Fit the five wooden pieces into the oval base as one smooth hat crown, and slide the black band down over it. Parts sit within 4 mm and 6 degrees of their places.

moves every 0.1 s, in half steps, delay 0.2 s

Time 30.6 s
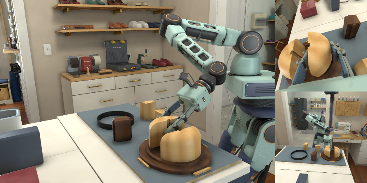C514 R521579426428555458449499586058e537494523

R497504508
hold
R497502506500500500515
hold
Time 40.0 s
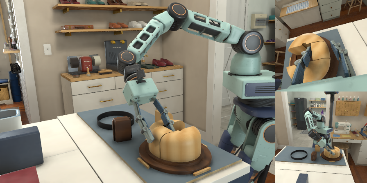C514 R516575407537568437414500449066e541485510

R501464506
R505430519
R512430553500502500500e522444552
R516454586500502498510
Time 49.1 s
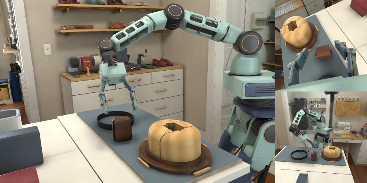C514 R484566445523570433405501469092e541483529

R500512500
hold
R500500500500500500460
R500500500500500500460
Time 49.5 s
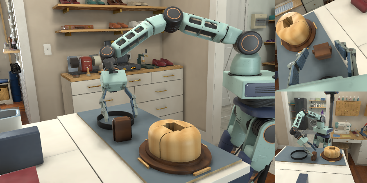C514 R484573445522570432405500469092e540486529

R500500500500500500460
R500500500500500500460
R500500500500500500460
R500500500500500500490
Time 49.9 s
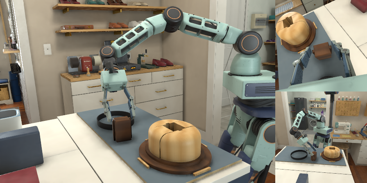C514 R484573445522570432405500469067e540486529

R500500500500500500490
R500500500500500500490
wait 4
R500466500
R503434496500502500500e515462508
R516416486500514500500
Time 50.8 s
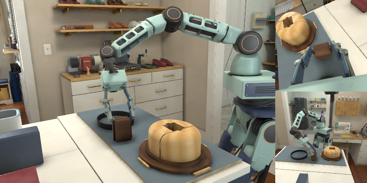C514 R484572445522570432405500469067e540486529

R532416475498526500500
R546430467498538500500
R553450460498544498500
R555464458498548498500
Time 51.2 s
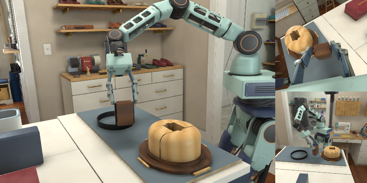C514 R488554441511570429401499484067e547471533

R557474459500548498500
R557480459500548498500
R555484458498548498500
R555486460498548498500
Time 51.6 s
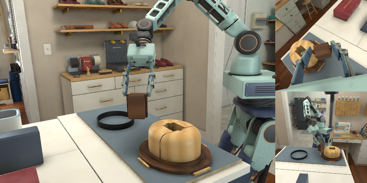C514 R501547433484570430402500522067e563451533

R557488461500546498500
R557488459500546498500
R557490459500548498500e576460405
R555492460500548498500
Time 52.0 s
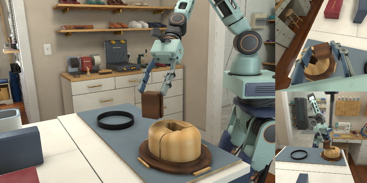C514 R513544424461570440417501556067e576440525

R555494460500548498500
R545512471500538498500
R531528481500526498500
R516522488498514500500
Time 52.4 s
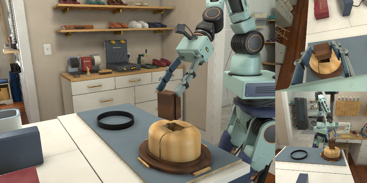C514 R525543416442570458442501581067e590433506

hold
hold
hold
R495506503502500500500
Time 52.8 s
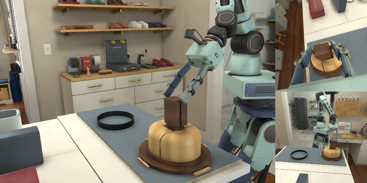C514 R529547414439570464450501587067e588436500

R493514507506502501500
R495520505
R500526502
R500538500
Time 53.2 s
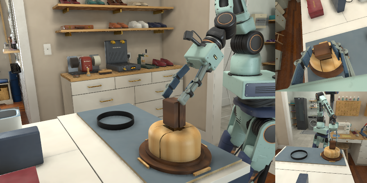C514 R527549415438571466450499587067e587436499

R500550500
R500556500
R500556500
R500544500
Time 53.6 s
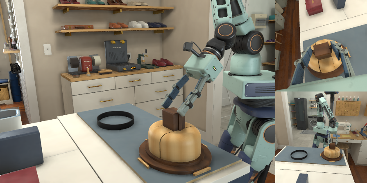C514 R527558415438571466451499587067e581440496

R500530500
R502514500
R500502500500500500515
hold
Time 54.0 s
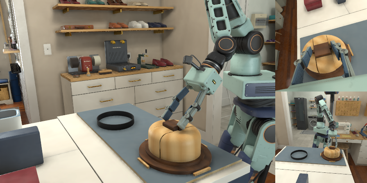C514 R527567415438571466450499587067e573447492

hold
hold
hold
hold
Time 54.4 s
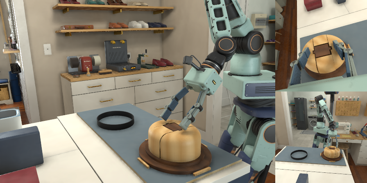C514 R527567415438571466450499587082e573447492

R486484524500502502500
R470470550499502504500
R456476570497502504500
R448490583497502504460
R443500588499504504460
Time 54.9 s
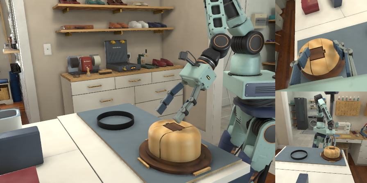C514 R523563422437569466451498587082e575444497

R445506590499504504460
R445510588499504504460
R443510588497504506471
R443510588497504506500
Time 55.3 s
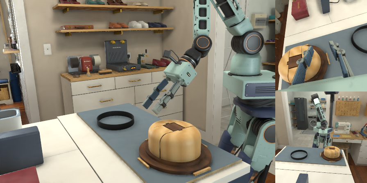C514 R511563441434567467453498588050e574442509

R445510588499502506500
R445512588499502506500
R445512588499504504500
R445512590499504504500
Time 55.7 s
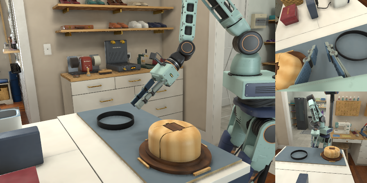C514 R498565460431564467455498589028e569445522

R445510590497504506500
R445512588497504506500
R447514587499504504500
R447514587499504504500
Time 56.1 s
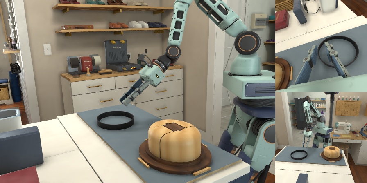C514 R486568479428561468458498591028e565450538

R450514583499502506500
R450518583499502506500
R453524575497504504500e495544556
R459532564e492546547
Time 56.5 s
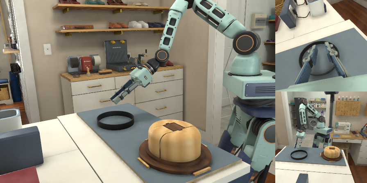C514 R474571498425559468459498591028e564458554

R470536550500502502500e490546539
R486522526e494528521
Re497510506
hold
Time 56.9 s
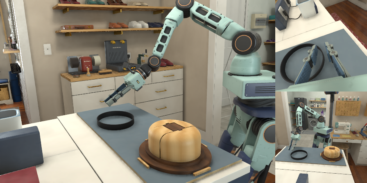C514 R466578510424557469461498592028e562468565

hold
R503518496
R506534491498500500500
R505542493
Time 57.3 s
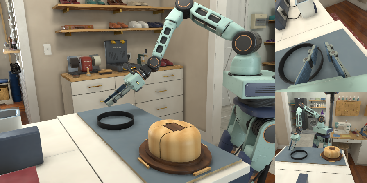C514 R466579510424557469461498592028e562469566

R503538496500502498500
R502522500
R500508500500500500500
hold
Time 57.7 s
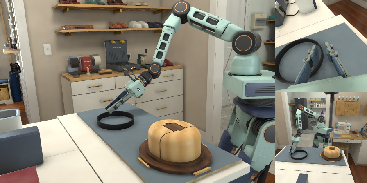C514 R467587509424557469462499592028e559475566

R500500500500500500472
hold
hold
hold
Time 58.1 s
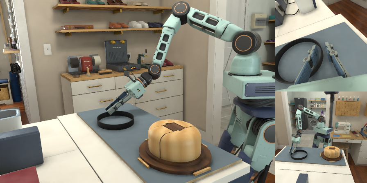C514 R467587509424557469462499592025e558476567

hold
hold
hold
hold
R500464498e514466490
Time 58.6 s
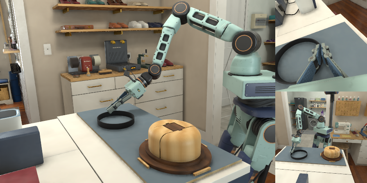C514 R467587509424557469462499592003e558476566

R503426496e531436483
R513408480e539420472
R527414460500498500500e539422462
R539432437500496500500e531430448
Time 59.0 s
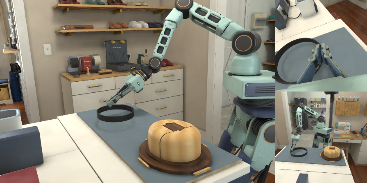C514 R467577508424557469462499592003e561469565

R547450423500496500500e522442441
R553464413500496500500e514452437
R555476412e510460437
R557484410500496500500e506470438
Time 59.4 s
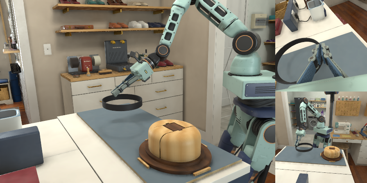C514 R477563494425557468460498592003e568454554

R557488408e504474438
R557490408500496500500e504478438
R560492406498494500500e504482438
R559494410498494498500e504486440
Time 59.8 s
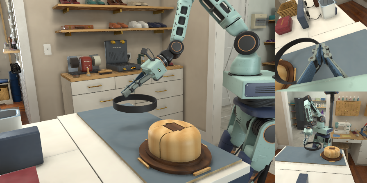C514 R490559475425557467458498591003e570446539

R557494412e503490442
R557494410500496500500e501494441
R555496412500496500500
R554500416500496500500
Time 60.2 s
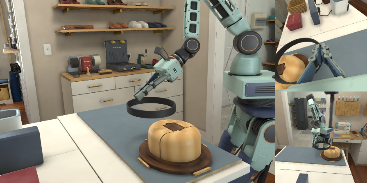C514 R503558455427558464455498589003e571443526

R552504419500496500500
R541518434498496498500
R527530456498496498500
R514522478
